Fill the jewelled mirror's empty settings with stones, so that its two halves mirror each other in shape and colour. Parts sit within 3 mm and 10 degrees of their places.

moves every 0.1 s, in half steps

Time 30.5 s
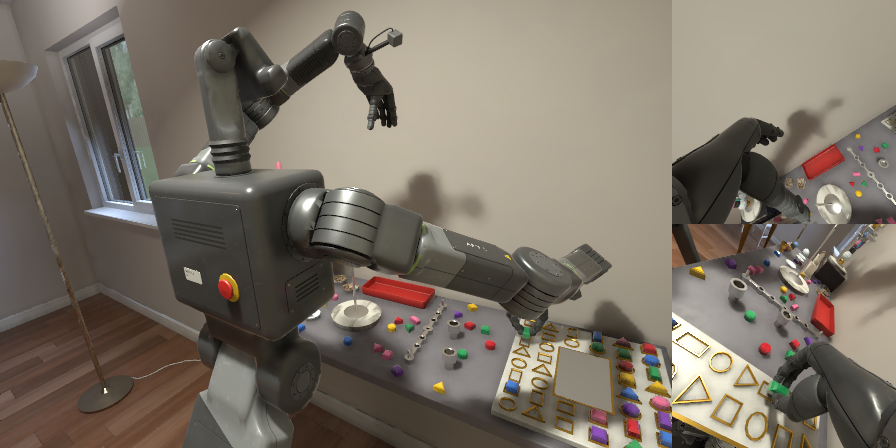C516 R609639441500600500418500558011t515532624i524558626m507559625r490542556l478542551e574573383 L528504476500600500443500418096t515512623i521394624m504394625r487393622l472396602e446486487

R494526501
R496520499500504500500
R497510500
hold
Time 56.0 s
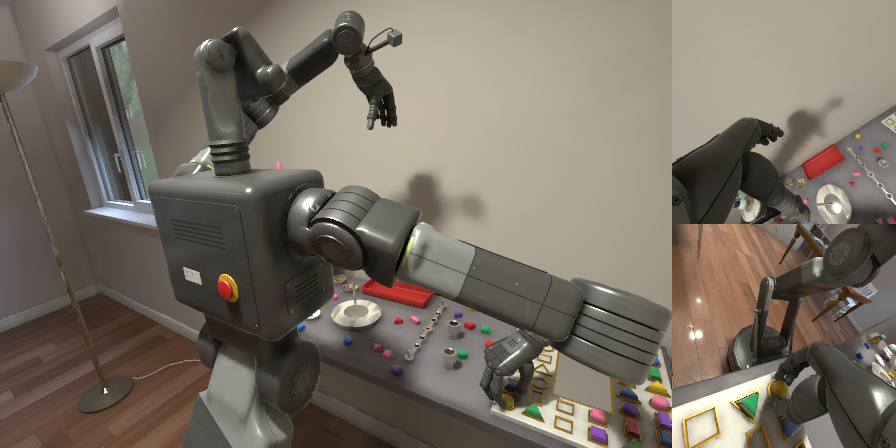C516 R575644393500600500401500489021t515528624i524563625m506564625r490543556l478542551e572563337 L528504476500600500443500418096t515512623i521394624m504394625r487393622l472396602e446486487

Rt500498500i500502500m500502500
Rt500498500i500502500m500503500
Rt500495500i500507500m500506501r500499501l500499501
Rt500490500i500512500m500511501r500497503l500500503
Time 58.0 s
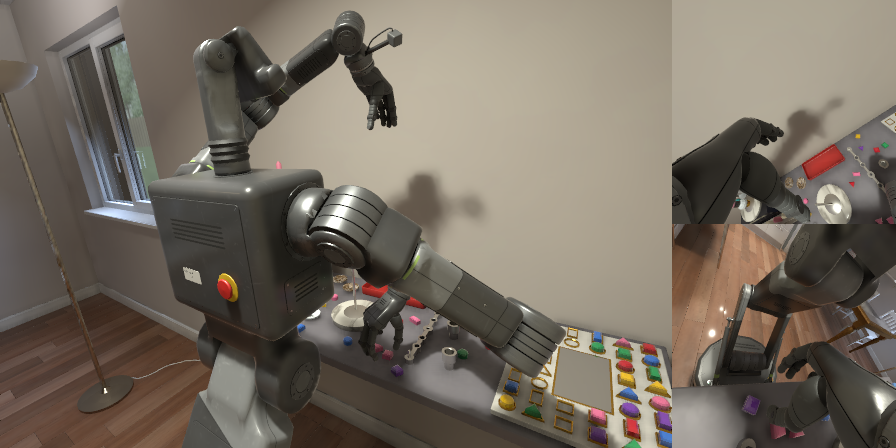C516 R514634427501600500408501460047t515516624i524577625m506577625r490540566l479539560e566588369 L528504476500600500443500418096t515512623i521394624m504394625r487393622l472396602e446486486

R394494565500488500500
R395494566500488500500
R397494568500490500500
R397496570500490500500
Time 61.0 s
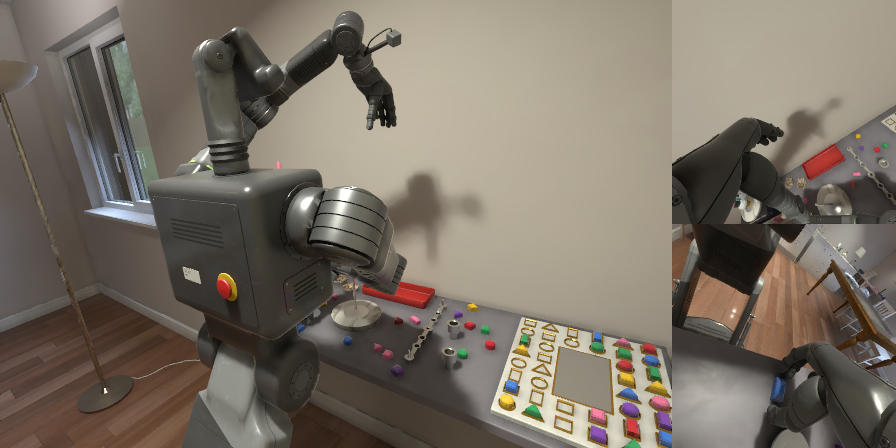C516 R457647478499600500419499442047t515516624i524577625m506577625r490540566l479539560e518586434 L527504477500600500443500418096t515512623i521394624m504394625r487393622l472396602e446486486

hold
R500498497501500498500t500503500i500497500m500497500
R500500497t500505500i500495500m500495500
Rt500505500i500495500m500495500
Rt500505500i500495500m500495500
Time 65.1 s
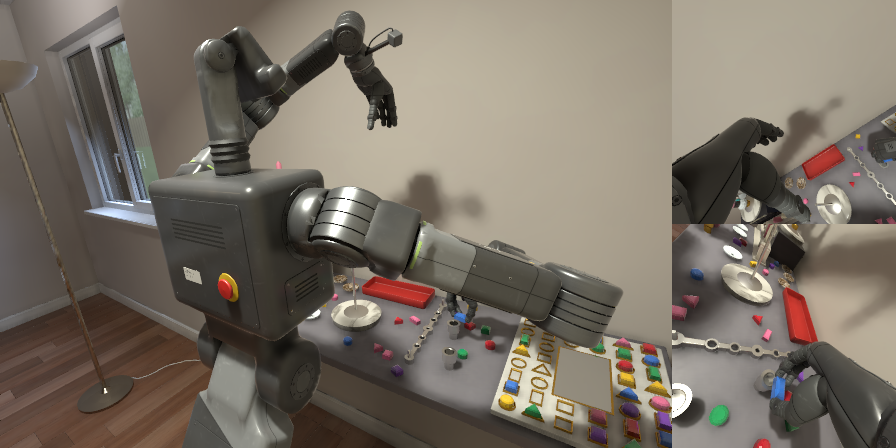C516 R575632454499600500458500591024t515526624i524567626m506564625r490543556l478542551e576568359 L528504476500600500443500418096t515512623i521394624m504394625r487393622l472396602e446486487

R597496498501542498500
R598496496500542500500
R599498494500542500500e505490504
R598496496498542499500t503511497i498490497
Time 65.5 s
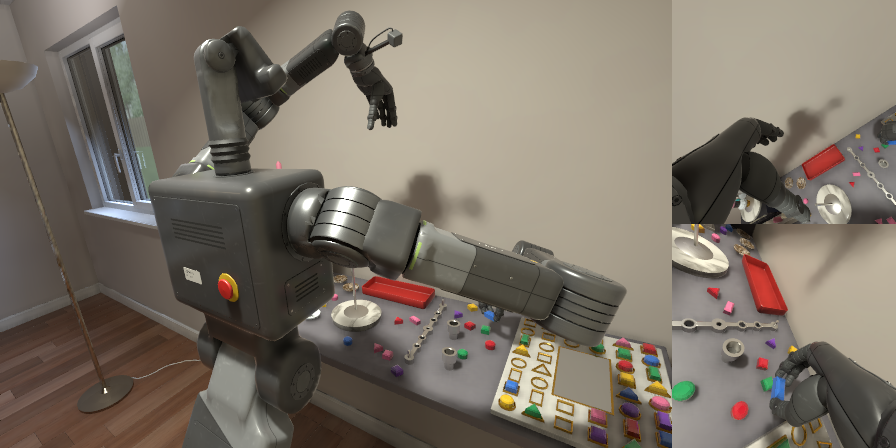C516 R594632453499600500485500599024t515526624i524567626m506564625r490543556l478542551e577567359 L528504476500600500443500418096t515512623i521394624m504394625r487393622l472396602e446486487

R598496493500542497500
R595496494501542498500t502512497i498489497
R594496491501542498500t502510498i498490497
R590498490500540500500m501500500
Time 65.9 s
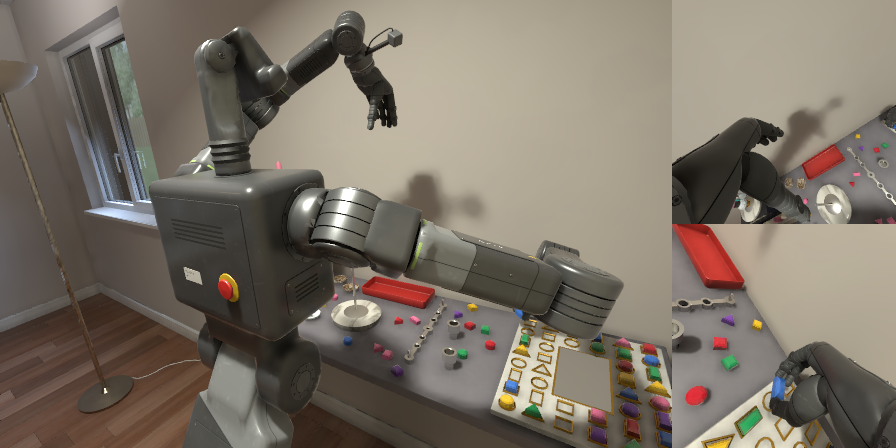C516 R614632452499600500514500599024t516526624i524567626m506564625r490543556l478542551e577566361 L528504476500600500443500418096t515512623i521394624m504394625r487393622l472396602e446486487

R556498492498526499500
R522498497500512497500t502512497m500499499
Rt502514497i499489497m500498499
hold
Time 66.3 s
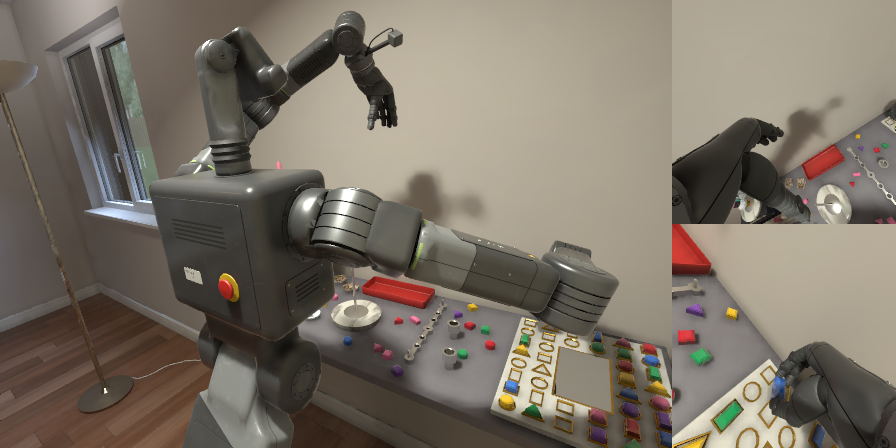C516 R622632451499600499525501597024t516526624i524567626m506563625r490543556l478542551e577566363 L528504476500600500443500418096t515512623i521394624m504394625r487393622l472396602e446486487

hold
Rt502511497i498490497m500499500
Rt502509498m500500501
R496496502
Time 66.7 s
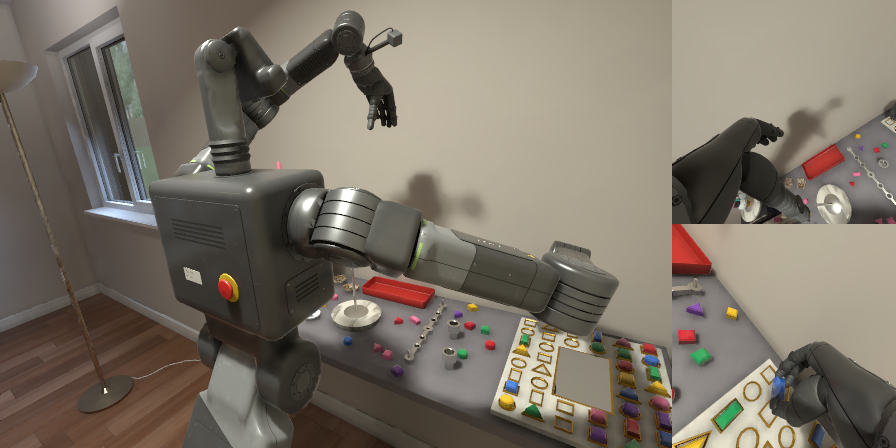C516 R622632451500600499525501597024t515526624i524567626m506564625r490543556l478542551e577566363 L528504476500600500443500418096t515512623i521394624m504394625r487393622l472396602e446486487

hold
hold
R496496499
hold
hold
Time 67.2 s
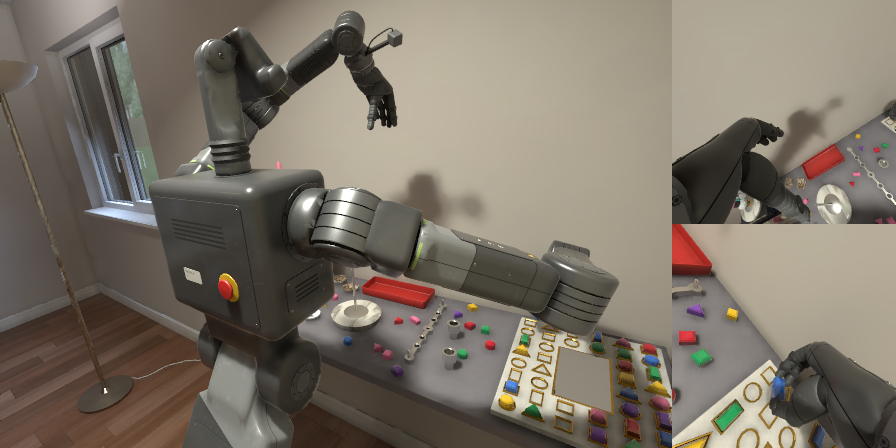C516 R621632451500600500525501597025t516526624i524567626m506564626r490543556l478542551e577566363 L528504476500600500443500418096t515512623i521394624m504394625r487393622l472396602e446486487

R535498494500516500500
R570502487500532500500
R592506481500542500500
R586514482500542500500t502512497m500499499
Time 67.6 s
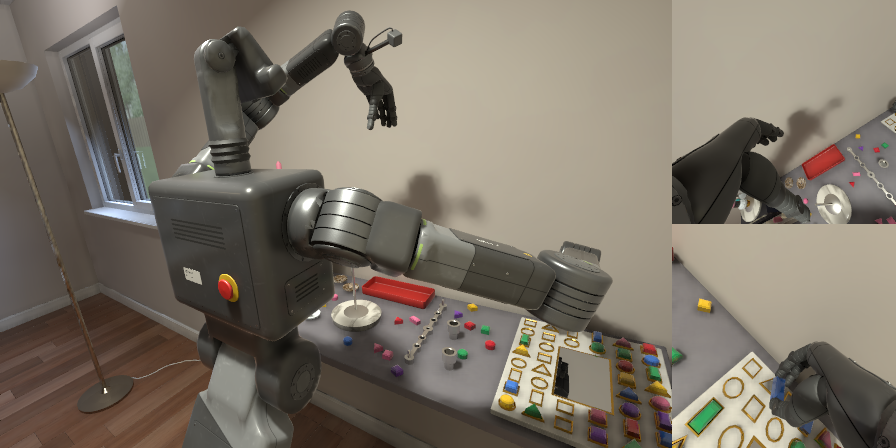C516 R630633449499600500538501593025t516526624i524567626m506564626r490543556l478542551e577567367 L528504476500600500443500418096t515512623i521394624m504394625r487393622l472396602e446486487

R568522483500536500500t502513497i498489497
R542526487501526498500t502514497m500498499
R520518493500516497500
R505506496t502512497m501499500
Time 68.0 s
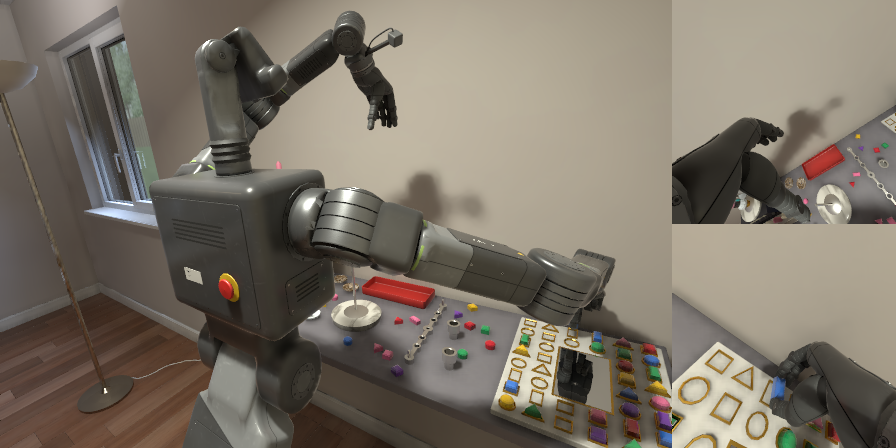C516 R643638446499600500558501582024t515526624i524567626m506563625r490543556l478542551e577569373 L528504477500600500443500418096t515512623i521394624m504394625r487393622l472396602e446486487

Rt502509498i498490497m501501500
hold
hold
R498500499500514500500t502510498
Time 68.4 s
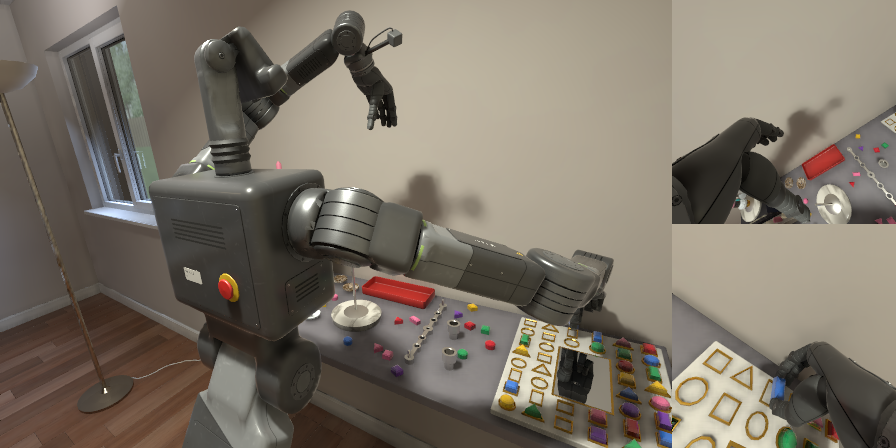C516 R643638446500600500558501581025t515526624i524567626m506564625r490543556l478542551e577569373 L528504476500600500443500418096t515512623i521394624m504394625r487393622l472396602e446486487

R498502499501526498500e503492492
R497502498501534498500
R497500498501534498500
R497506498500524500500
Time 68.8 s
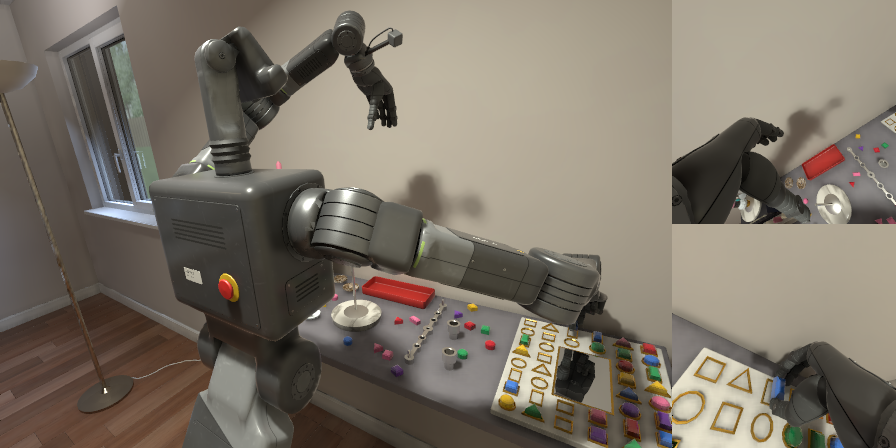C516 R643639446500600500571500571025t515526624i524567626m506564625r490543556l478542551e577568372 L528504476500600500443500418096t515512623i521394624m504394625r487393622l472396602e446486487

R496514499
R496520499
R496518499
R497510500
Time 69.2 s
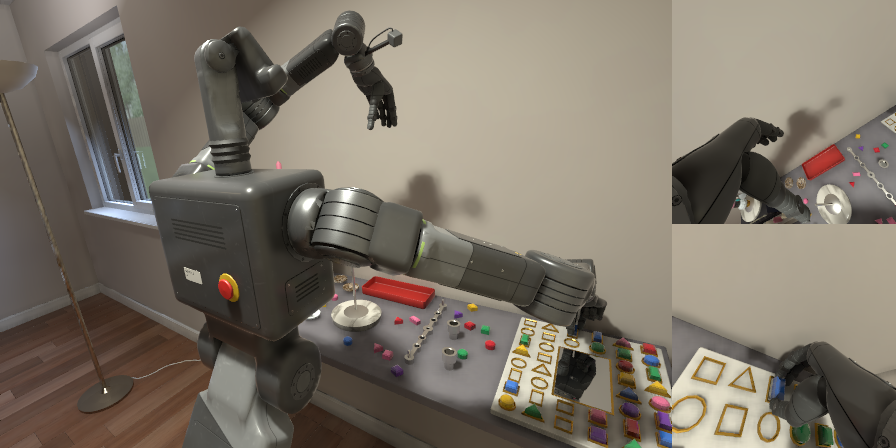C516 R643643446500600500576500565025t515526624i524567626m506564625r490543556l478542551e577569373 L528504476500600500443500418096t515512623i521394624m504394625r487393622l472396602e446486487

hold
hold
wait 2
Rt501505499i499495499
Rt500501500i500499500
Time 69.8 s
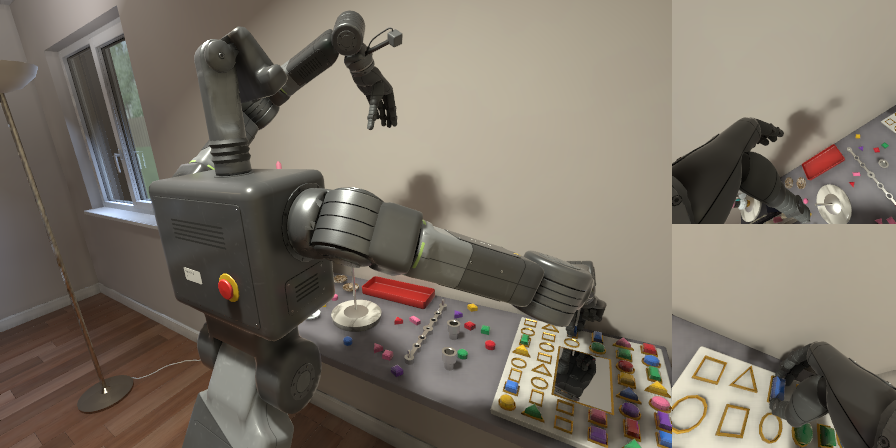C516 R643644446500600500576500565025t515525624i524567626m506564625r490543556l478542551e576570373 L528504476500600500443500418096t515512623i521394624m504394625r487393622l472396602e446486487

R496498499t500499500i500501500m500501500
Rt500498500i500502500m500502500
Rt500498500i500502500m500503500
R498498499t500497500i500502500m500504501
